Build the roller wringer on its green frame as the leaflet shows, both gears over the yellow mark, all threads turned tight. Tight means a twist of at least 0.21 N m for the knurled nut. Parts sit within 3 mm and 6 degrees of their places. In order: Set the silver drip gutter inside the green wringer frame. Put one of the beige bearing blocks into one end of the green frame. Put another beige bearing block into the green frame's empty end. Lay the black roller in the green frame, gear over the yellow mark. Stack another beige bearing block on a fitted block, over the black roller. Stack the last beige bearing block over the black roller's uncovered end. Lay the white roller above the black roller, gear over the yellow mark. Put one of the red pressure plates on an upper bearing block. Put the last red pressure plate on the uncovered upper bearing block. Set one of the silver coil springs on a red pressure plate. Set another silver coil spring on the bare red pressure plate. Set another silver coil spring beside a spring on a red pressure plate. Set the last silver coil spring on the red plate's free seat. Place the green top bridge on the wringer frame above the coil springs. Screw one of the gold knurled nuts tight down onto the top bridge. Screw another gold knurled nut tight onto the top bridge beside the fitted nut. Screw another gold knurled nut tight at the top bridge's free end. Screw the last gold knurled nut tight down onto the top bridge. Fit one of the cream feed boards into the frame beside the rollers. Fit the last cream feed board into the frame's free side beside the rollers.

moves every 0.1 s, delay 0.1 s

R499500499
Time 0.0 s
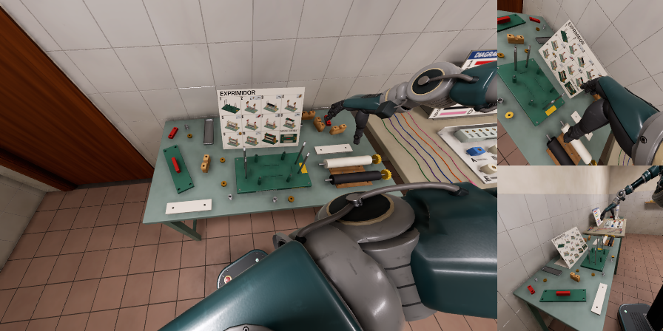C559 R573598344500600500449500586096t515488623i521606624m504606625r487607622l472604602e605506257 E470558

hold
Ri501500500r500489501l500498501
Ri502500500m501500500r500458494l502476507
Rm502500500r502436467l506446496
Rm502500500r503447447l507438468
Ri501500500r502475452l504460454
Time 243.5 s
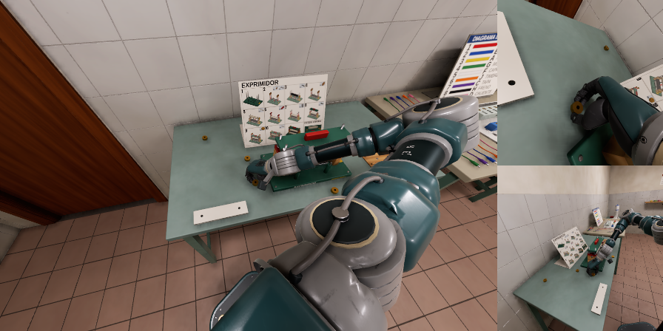C552 R507649345499600500423499563021t515528625i524565625m507563625r490541565l479539559e593554316 E457552

R499491499t501516495i499494498m499493497l501500497
R499486499t501515495i499492498m499492497r500500497l501500497
R500487499t501514496m500492497r500500497
R500491499l500500498
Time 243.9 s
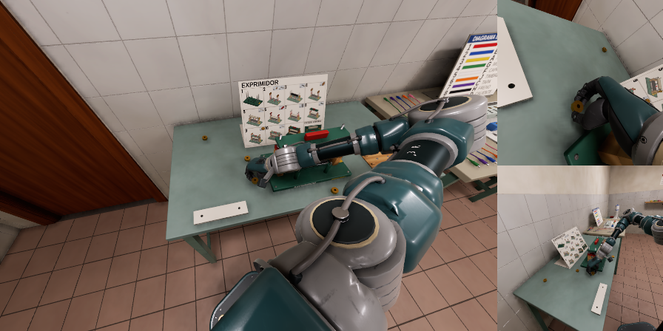C552 R507644345499600500423499563019t515530624i524565625m506563625r490541561l479539555e595552314 E457552

Rr500500497l500500498
hold
Rt501515496r500501497l500501498
R500499498
R499497498500499500500
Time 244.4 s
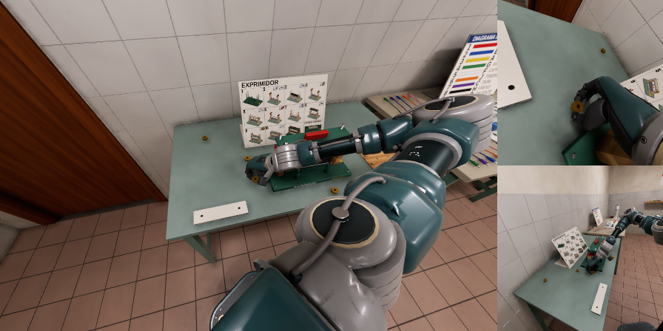C552 R507643345499600500423499563019t515530624i524565625m506563625r490541558l479540553e595552313 E457552

R498487499500494500500r499501498l500501499
R497474500500488500500
R496464501500484500500
R495458501500482501500
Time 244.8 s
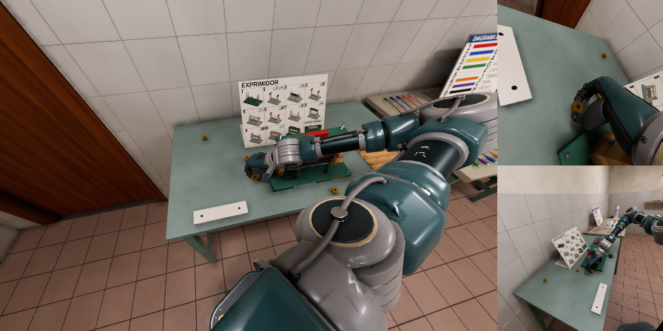C552 R506636345500600500416499554019t515530624i524565625m506563625r490542556l478541552e597548310 E457552

R495455502500479500500e506490490
R496453503499477500500e504497493
R498453504499474501500e503502496
R505458508499472501500
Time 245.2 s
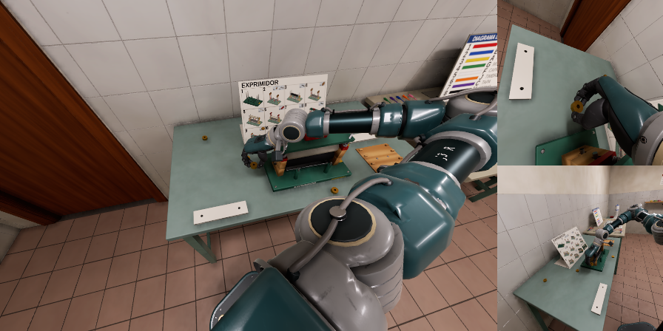C552 R505616347499600500403499525019t515530624i524565625m506563625r490542556l478541552e599546307 E457552

R512465512499470500500
R518474516499469500500
R523481519499469501500
R526485520499469500500
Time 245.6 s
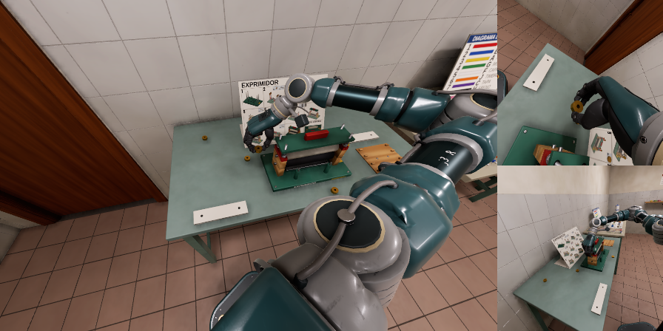C552 R511603353499600499402499481019t515530624i524565625m506563625r490542556l478541552e597549311 E457552

R526488520499469500500
R524491518499469499500
R521493516500470499500
R517495513500470499500
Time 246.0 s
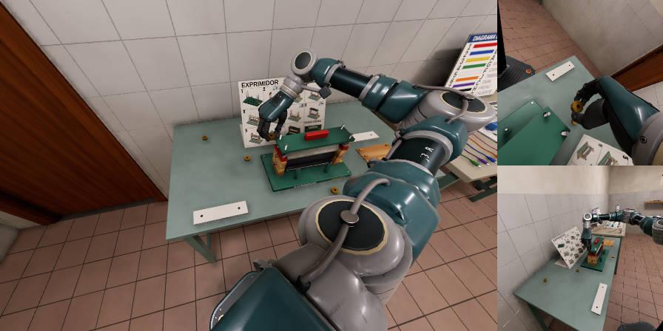C552 R523597363499600498424498435019t515530624i524565625m506563625r490542556l478541552e589554319 E457552

R514496511500470498500
R511497508500472498500
R508499506500476498500
R505500504500483498500e487502512
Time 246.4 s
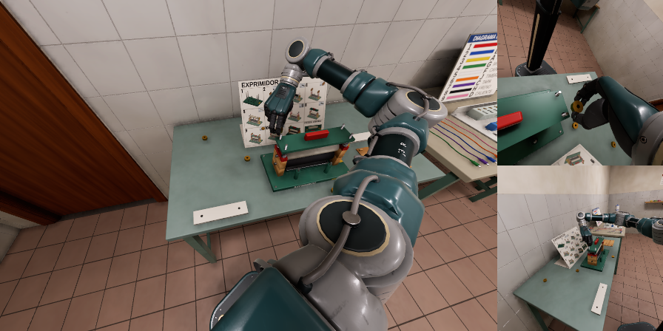C552 R527596367500600498453498412019t515530624i524565625m506563625r490542556l478541552e581558327 E457552

R503501502500488499500
R503502500500491499500
R502505500500494499500
R501506500500496499500
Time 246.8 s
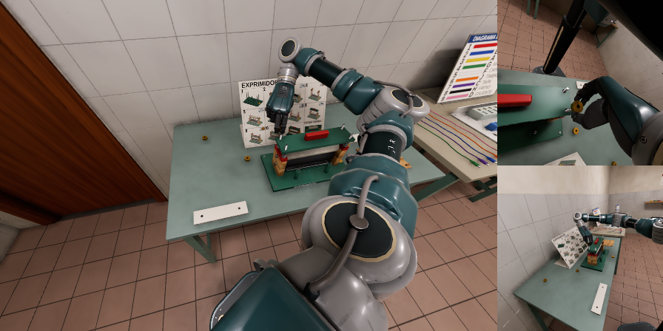C552 R529597368501600498469498405019t515530624i524565625m506563625r490542556l478541552e578557329 E457552

R501506499i498491498m500493498r500501500l500501499
Re501493499
hold
Re501494499
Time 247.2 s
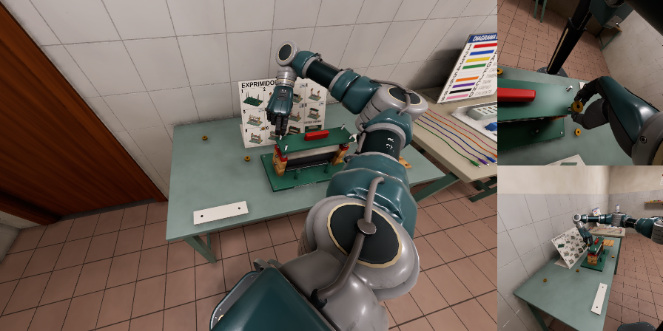C552 R529599369502600497472498404019t515530624i523565626m506563625r490543556l478542551e578556329 E457552

hold
hold
R500501498500500501500
R501502497
R501503497500500501500
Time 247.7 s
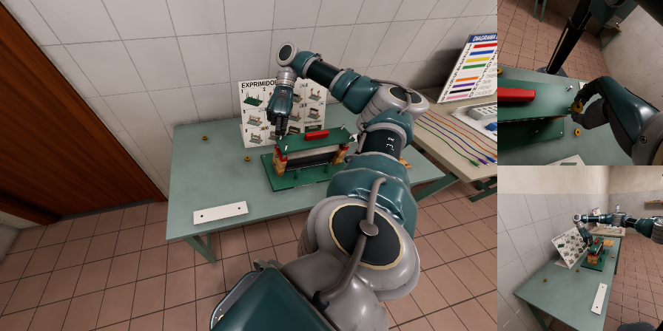C552 R530599368501600497472498404019t515530624i523565626m506563625r490543556l478542551e578556329 E457552

R500503498
hold
hold
R500500498
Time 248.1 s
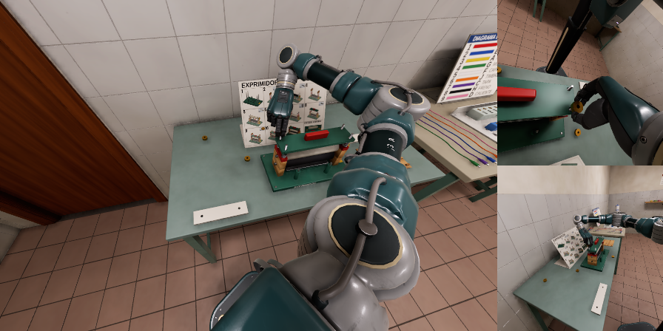C552 R529600368501600497472497404019t515530624i523565626m506563625r490543556l478542551e578557329 E457552

hold
hold
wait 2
R501498498
hold
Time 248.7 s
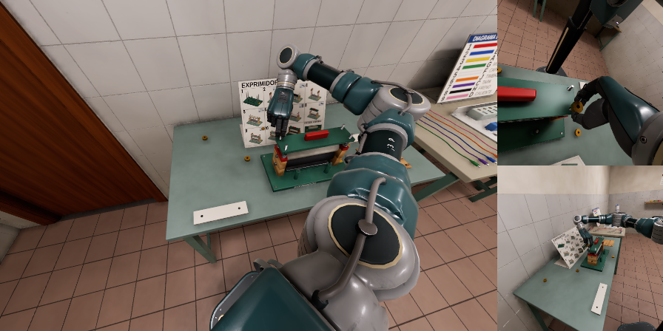C552 R530600368501600497472497404019t515530624i523565626m506563625r490543556l478542551e579556329 E457552

R500499498
hold
hold
R500503498
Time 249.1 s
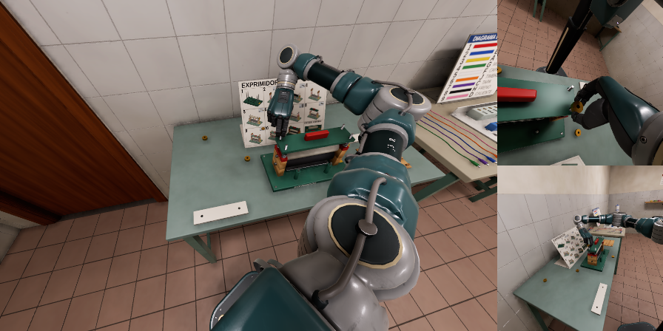C552 R530601368501600497472498404019t515530624i523565626m506563625r490543556l478542551e579556329 E457552

R500507498
R500508498
R500506498500503500500
R500503499500520500500
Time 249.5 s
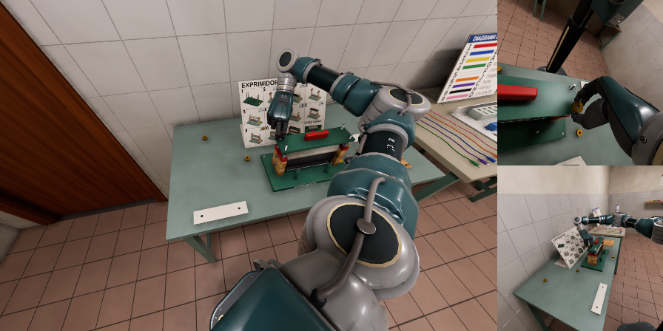C552 R530604368501600497470497405019t515530624i523564626m506563625r490543556l478542551e579557329 E457552

R501501499500537500500
R502499498500545501500
R501499498500547501500
R501499499500547500500e530494468
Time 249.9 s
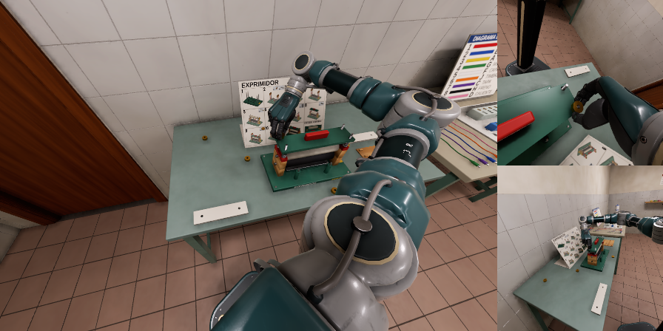C552 R530604368498600497421497439019t514530624i523564626m506563625r490543556l478542551e590555319 E457552

R501499499500544500500
R501499498500528501500
hold
R500499499
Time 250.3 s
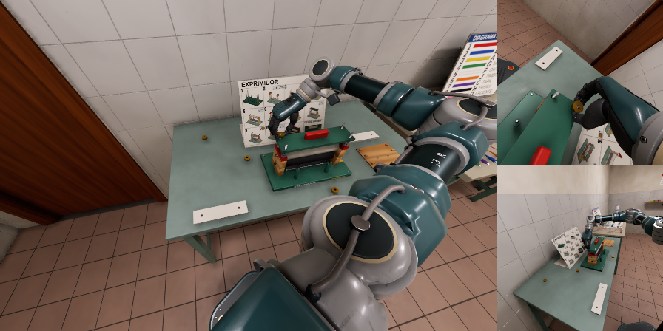C552 R530603368497600497403496477019t514530624i523564626m506563626r490543556l478542551e597552310 E457552

hold
R499499497t502511498i499493498m500494498
R493501491502498498500t501504499i500498499m500498499
R487504484504495497500t500500499i500501500m500501500
